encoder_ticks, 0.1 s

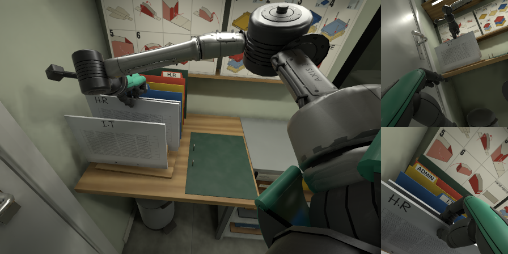R joints 114 37 -111 104 -128 97 -69, 567 -199 1065, 21 -20 -96, 68 -67 29, 1, tips 15 38 124, 25 54 125, 6 54 125, -10 41 58, -21 40 53. L joints -48 14 15 105 133 -62 -110, 218 199 780, 44 -68 -59, -62 25 -75, 96, tips 15 12 123, 21 -106 124, 4 -106 125, -13 -107 122, -28 -104 102. Torso joints 289. Base. Head -38 36. Camera 104 -53 1354, 59 -49 -64, -61 -79 5
3346,2467,786,3232,594,3148,1258,1,15,38,124,25,54,125,6,54,125,-10,41,58,-21,40,53,1505,2204,2222,3242,3565,1344,800,96,15,12,123,21,-106,124,4,-106,125,-13,-107,122,-28,-104,102,289,0,0,2048,1618,2463

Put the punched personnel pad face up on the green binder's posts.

3352,2489,836,3185,697,3120,1174,0,18,60,115,22,44,120,5,44,119,-10,42,56,-21,41,51,1505,2204,2222,3241,3565,1344,800,96,15,12,123,21,-106,124,4,-106,125,-13,-107,122,-28,-104,102,289,0,0,2048,1619,2463
